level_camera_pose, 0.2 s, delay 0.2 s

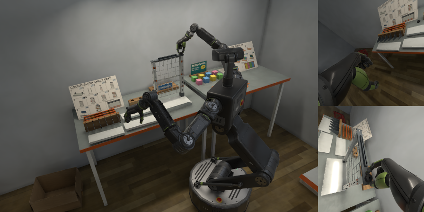R 146 603 1789, 0 100 0, -98 0 19, 0, tips 2 37 124, 29 60 125, 6 45 71, -10 42 62, -22 41 55. L -197 748 1042, -9 100 4, 93 9 -36, 56, tips 15 -11 124, 21 -82 125, 4 -83 125, -13 -82 122, -27 -85 109. Base. Camera 1798, -4 53 85, 100 7 0
R537651697500600500402500519000t500500500i500500500m500500500r500500500l500500500 L451687511491600504593509464056t500500500i500500500m500500500r500500500l500500500 B500500500

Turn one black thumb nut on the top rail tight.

Rt513507497i493492496l501500500 L451687511491600504593509464057t500501500m500499500r500501500l500500499
